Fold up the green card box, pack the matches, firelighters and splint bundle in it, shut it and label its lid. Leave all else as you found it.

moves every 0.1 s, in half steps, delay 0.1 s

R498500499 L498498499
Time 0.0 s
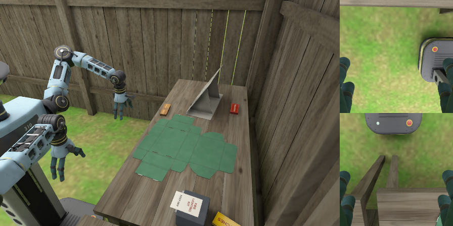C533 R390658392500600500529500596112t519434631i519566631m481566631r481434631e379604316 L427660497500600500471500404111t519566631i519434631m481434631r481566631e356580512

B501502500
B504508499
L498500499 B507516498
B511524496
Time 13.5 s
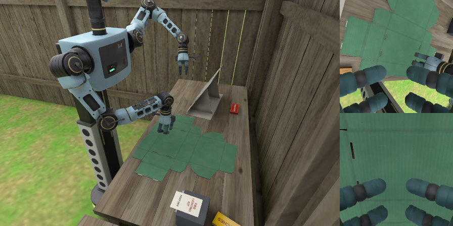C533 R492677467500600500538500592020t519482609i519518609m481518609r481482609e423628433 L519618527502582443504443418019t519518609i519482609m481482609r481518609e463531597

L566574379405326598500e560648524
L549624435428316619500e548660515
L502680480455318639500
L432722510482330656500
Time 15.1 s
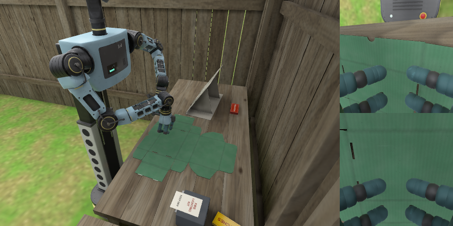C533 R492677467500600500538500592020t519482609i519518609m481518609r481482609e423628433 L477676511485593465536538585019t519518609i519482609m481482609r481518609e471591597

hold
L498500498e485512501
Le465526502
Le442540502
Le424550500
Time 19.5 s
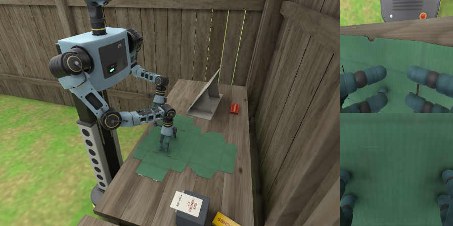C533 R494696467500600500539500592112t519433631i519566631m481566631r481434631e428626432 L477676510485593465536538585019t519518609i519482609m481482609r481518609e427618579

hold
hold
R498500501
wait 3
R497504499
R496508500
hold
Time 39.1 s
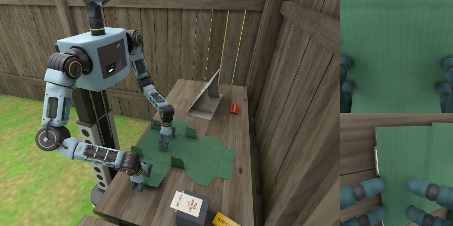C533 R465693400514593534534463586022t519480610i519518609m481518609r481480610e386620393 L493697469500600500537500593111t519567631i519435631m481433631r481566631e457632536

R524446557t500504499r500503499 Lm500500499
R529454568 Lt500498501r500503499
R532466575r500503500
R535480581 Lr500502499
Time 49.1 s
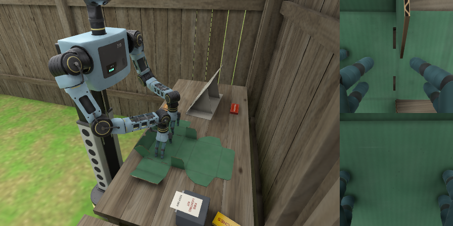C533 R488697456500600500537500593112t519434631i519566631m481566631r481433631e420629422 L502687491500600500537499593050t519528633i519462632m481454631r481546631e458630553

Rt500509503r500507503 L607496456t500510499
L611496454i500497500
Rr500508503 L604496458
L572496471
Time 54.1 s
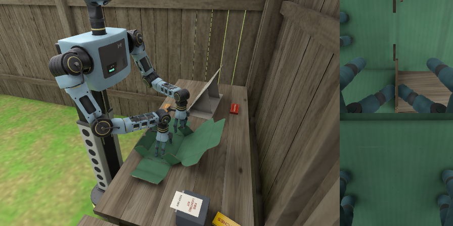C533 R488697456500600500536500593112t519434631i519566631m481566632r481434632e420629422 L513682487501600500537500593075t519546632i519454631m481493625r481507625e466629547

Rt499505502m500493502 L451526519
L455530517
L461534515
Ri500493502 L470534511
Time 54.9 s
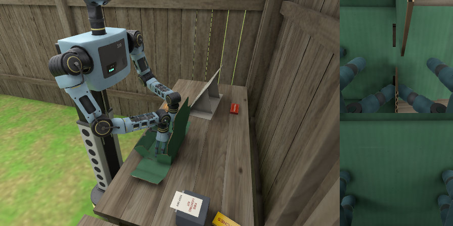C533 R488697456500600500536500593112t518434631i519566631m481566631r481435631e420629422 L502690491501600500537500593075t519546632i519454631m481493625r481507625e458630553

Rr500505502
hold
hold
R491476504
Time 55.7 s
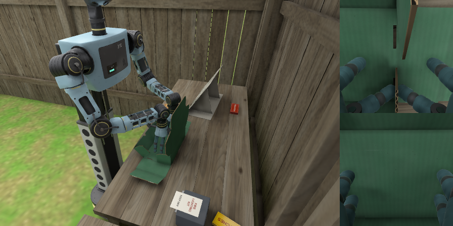C533 R485688458500600500536500593104t519439633i519559634m481560633r481438633e419629421 L502690491500600500537499593075t519546632i519454631m481493625r481507625e458630553

R407450566
R390468573r500497499 L500504500
R383478577i500502499
R380488575
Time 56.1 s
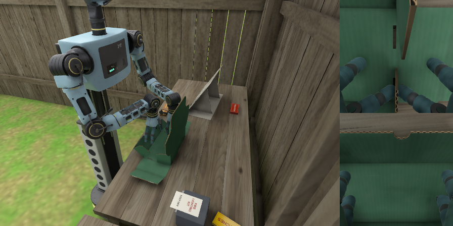C533 R471680468500600500536500593112t519434631i519565632m481565631r481434631e412631422 L502690491500600500537500593075t519546632i519454631m481493625r481507625e458630553

R383504572m500501500
R389530561
R403556548
R432580529
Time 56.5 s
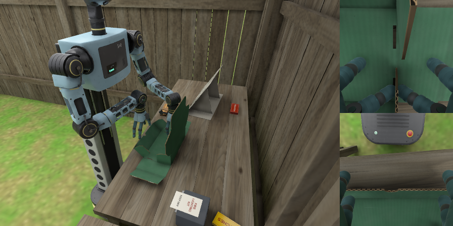C533 R453681479500600500537500593112t519434631i519566631m481566631r481434631e401633425 L502690491500600500537500593075t519546632i519454631m481493625r481507625e458630553

R464590513
R497564499
R522522491
R537488484
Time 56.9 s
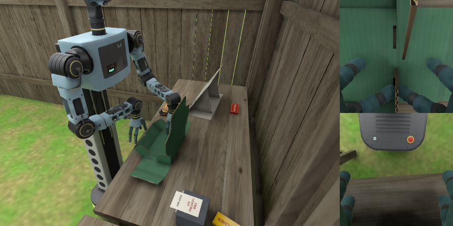C533 R448692482499600500536501593112t519434631i519566631m481566631r481434631e397633426 L502690491501600500537500593075t519546632i519454631m481493625r481507625e458630553

R542468482
R545462483
R545462483
R547464482
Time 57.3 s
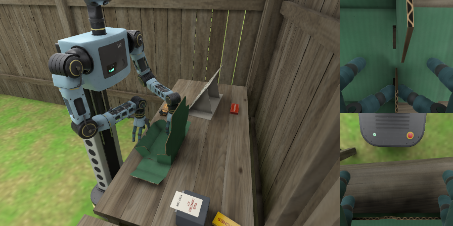C533 R455689479500600500537500593112t519434631i519566631m481566631r481434631e400633425 L502690491501600500537500593075t519546632i519454631m481493625r481507625e458630553

R549468481
R549474481
R543480484
R529486487
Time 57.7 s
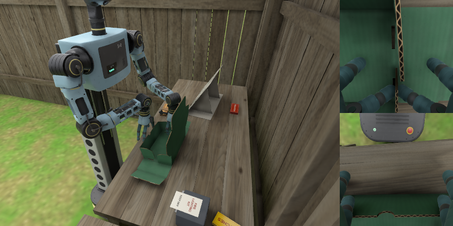C533 R462684476499600500536500593112t519434631i519566631m481565631r481434631e405632425 L502690491501600500537500593075t519546632i519454631m481493625r481507625e458630553

R517492493
Rm500501499
hold
R500500500m500502499
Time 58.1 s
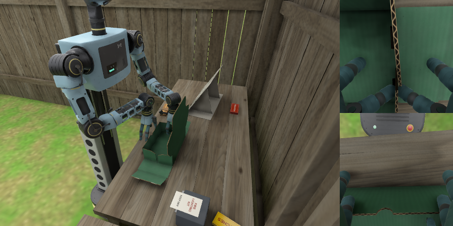C533 R465683475499600500536500593112t519434631i519566631m481565632r481434631e408632425 L502690491501600500537500593075t519546632i519454631m481493625r481507625e458630553

hold
Rm500503499 Lt500493500i500507500
Lt500477500i500515500
Rm500503499 Lt500480501i500515500
Rm500503499 Lt500475496i500515499
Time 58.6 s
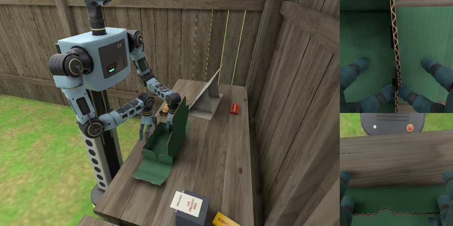C533 R465683475499600500536500593112t519434631i519566631m481565631r481434631e408632425 L502690491501600500537500593055t519533632i519462631m481493625r481507625e458630553

Lt500475492i500515498
Lt500476491i500515498
Lt500480492i500515497
Lt500483493i500514496
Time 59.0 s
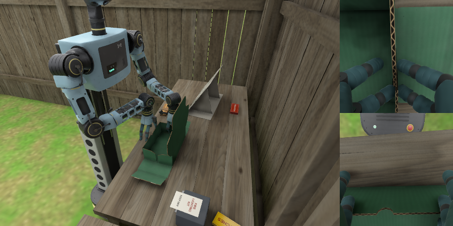C533 R465683475499600500536500593112t519434631i519566631m481566631r481434631e408632425 L502690491501600500537500593010t519505625i519478630m481493625r481507625e458630553

Lt500485493i500514495
Lt500485492i500514495
hold
Lt500484489
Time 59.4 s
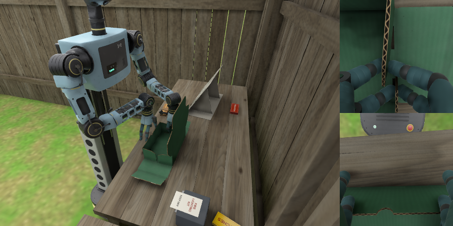C533 R465683475499600500536500593112t519434631i519566631m481566631r481434631e408632425 L502690491501600500537500593000t519495622i519481629m481493625r481507625e458630553

Lt500483485i500516494
Li500517494
Lt500485487i500519493
hold
R483498496t500511500i500489500m500490500r500511500 L498504501498500496500
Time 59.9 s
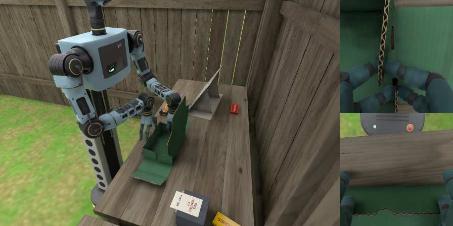C533 R465683475499600500536500593112t519434631i519566631m481566631r481434631e408632425 L502691491501600500537500593000t518492621i519479630m481493625r481507625e458630553

R451492486502502499500t500512500i500488500m500488500r500512500 L498506501495500489500e480502509
R428488464504502498500t500511500i500489500m500488500r500512500 L498506501493500479500
R424484430507500497500t500511499i500490499m500489499r500511499e412492427 L497508499491498473500
R435484399511500495500t500511499i500489500m500489500r500511500 L497508499492500475500
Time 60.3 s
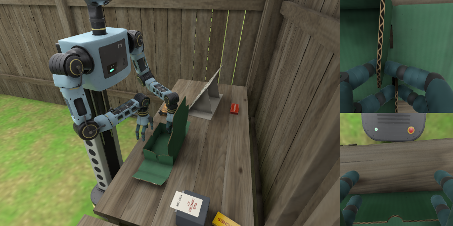C533 R459681472500600501537499593092t519446631i519555631m481555631r481445631e403632422 L503691491507600497537500593000t518491621i519478630m481493625r481507625e456630554

R446484379513500494500t500511494i500489497m500489496r500511496 L497508499
R451484371513500494500t500514486i500488490m500488489r500512489 L498508501498500490500
R454484367513500494500t500516483i500486485m500485485r500515485
R455484369513500494500t500513486i500485484m500485484r500515484 L498506501
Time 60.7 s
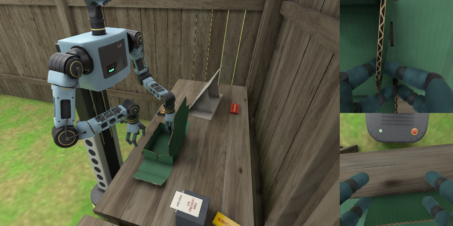C533 R450679453503600509537491592062t519462623i519541627m481541626r481459626e388628406 L503691491515599493537500593000t518491620i519478630m481493625r481507625e453630558

R457484368513500494500t500510490i500488487m500487487r500512487
R465486373515500494500t500503496i500491490m500491490r500509490
R480490378519498494500t500502497i500497496m500497496r500503496
R502498384525498492500t500502498i500498497m500498497r500502497
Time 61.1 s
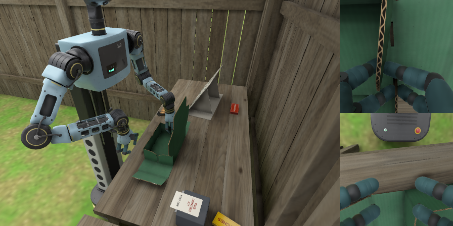C533 R443677433507598517536482591037t519474611i519527612m481526611r481474611e376613388 L503691490516598493537500593000t518491620i519478630m481493625r481507625e452630558

R531506391530500489500t500501500i500499500m500499500r500501500e491428447
R559514394535502485500t500503498i500494497m500494497r500506497e505464472
R580518398540502483500t500501499i500498498m500499499r500501499e523502492
R593522401543502479500t500503498i500495498m500495498r500505498e538532508
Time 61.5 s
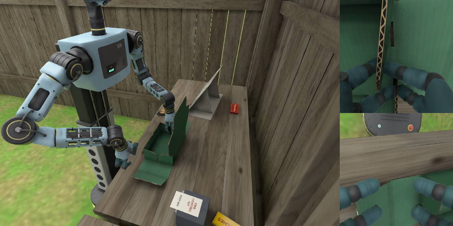C533 R447678418510595531534467588034t519475610i519525610m481525610r481475610e373600378 L503691490516598493537500593000t518491620i519478630m481493625r481507625e452630558

R598526404545502478500t500499500i500501500m500501500r500499500
R585522420540502481500t500499501
R557512451527502486500
R528504479514500492500
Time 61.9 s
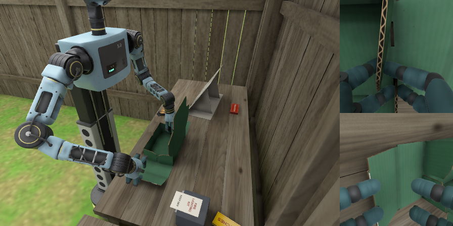C533 R463682401520582554530442576031t519476609i519523609m481523609r481477608e380607380 L503691490516598493537500593000t518491620i519478630m481493625r481507625e452630558

hold
R503500501
hold
hold
hold
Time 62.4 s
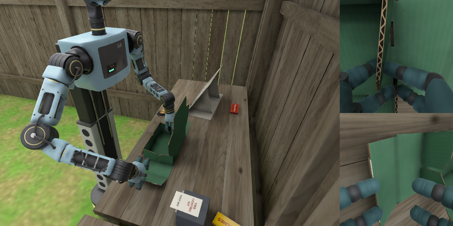C533 R465682400522579557529438573032t519476609i519524609m481524609r481477609e384609381 L503691490516598493537500593000t518491620i519478630m481493625r481507625e452630558

R505520491502498499500
R511538480504496498500
R514554472504496498500
R516556476504496498500
R515548496
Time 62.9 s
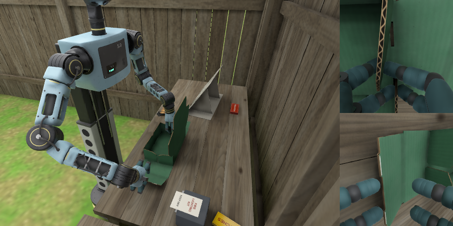C533 R467687397522578559527437573032t519476609i519524609m481524609r481477609e388612383 L503691490516598493537500593000t518491620i519478630m481493625r481507625e452630558

R515538515502498499500
R515530530
R514524538
R510516528
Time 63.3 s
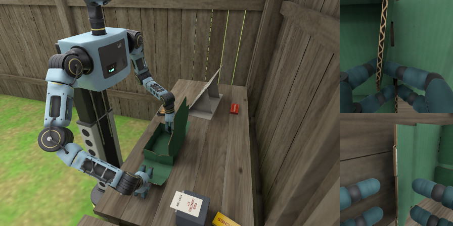C533 R469694398521576561526435572032t519476609i519524609m481524609r481476609e394616386 L503691490516598493537500593000t518491620i519478630m481493625r481507625e452630558

hold
hold
hold
R499500503
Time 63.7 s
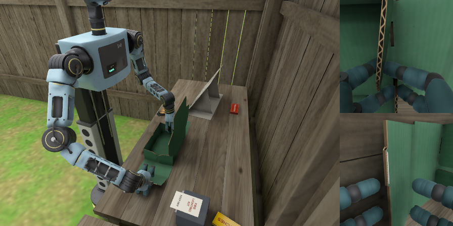C533 R471696401521577561526436572032t519476609i519524609m481524609r481476609e395617387 L503691490516598493537500593000t518491620i519478630m481493625r481507625e452630558

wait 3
Rt500505500i500495500m500496501r500504501
hold
Rt500505500i500495500m500495500r500505500
Rt500505500i500495500m500495500r500505500
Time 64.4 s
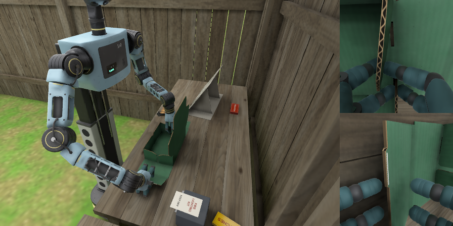C533 R471696401521577561526436572028t519478609i519522609m481522609r481478609e395617387 L503691490516598493537500593000t518491620i519478630m481493625r481507625e452630558

Rt500505500i500495500m500495500r500505500
Rt500505500i500495500m500495500r500505500
Rt500505500i500495500m500495500r500505500
Rt500505500i500495500m500495500r500505500
